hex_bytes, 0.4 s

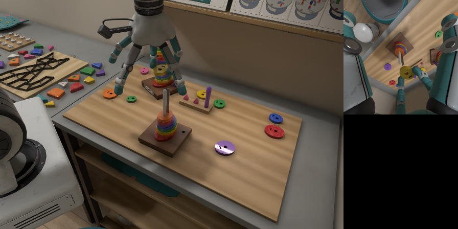R -34 305 523, 4 100 6, 60 -8 80, 112, tips 0 -118 127, 109 -36 131, 26 24 145, -22 32 148, -109 -36 131. Base. Camera 570, 2 65 76, 100 -3 0

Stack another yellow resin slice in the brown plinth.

75481687280381F75B4F1800800800800800800800800800800800800800800800800800800
